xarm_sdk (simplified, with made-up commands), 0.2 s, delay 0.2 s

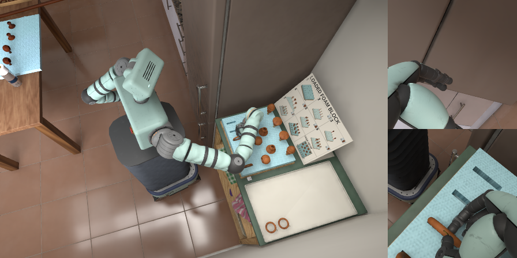R 435 -248 912, -33 -53 -78, 4 82 -57, 0, tips 15 29 90, 15 46 92, 6 37 56. L 83 384 692, 17 29 -94, -98 8 -16, 81, tips 13 10 103, 18 -89 104, 3 -90 105. Base. Camera 9 -649 2216, 15 39 -91, 90 -43 -3
right.set_servo_cartesian([434.9, -248.3, 911.5, -144.1, -14.7, 167.1])
right.set_gripper_position(2)
right.move_thumb(15.0, 28.7, 90.3)
right.move_index(15.5, 46.3, 91.8)
right.move_middle(5.8, 36.5, 56.0)
left.set_servo_cartesian([83.1, 383.9, 692.2, -170.6, 17.2, -91.5])
left.set_gripper_position(850)
left.move_thumb(12.8, 10.3, 103.3)
left.move_index(17.8, -89.0, 104.3)
left.move_middle(3.4, -89.5, 105.2)
base.move(0.0, 0.0, 0.0)

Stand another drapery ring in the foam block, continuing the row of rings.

right.set_servo_cartesian([434.2, -248.1, 902.5, -144.1, -14.6, 167.1])
right.move_thumb(15.4, 31.4, 89.4)
right.move_index(16.6, 43.7, 90.6)
right.move_middle(5.7, 36.5, 56.6)
left.set_servo_cartesian([83.2, 384.0, 692.1, -170.5, 17.2, -91.5])
base.move(0.0, 0.1, 0.0)
